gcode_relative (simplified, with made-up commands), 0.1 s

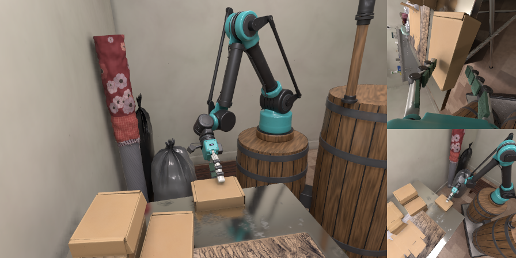R 212 552 27, -60 54 -59, 44 -39 -81, 74. Camera -180 1179 535, 57 -73 -37, -80 -59 -7

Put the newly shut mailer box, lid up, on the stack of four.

G91 G1 X-4.1 Y6.1 Z-0.2 A0.0 B0.2 C-0.3 S74.0
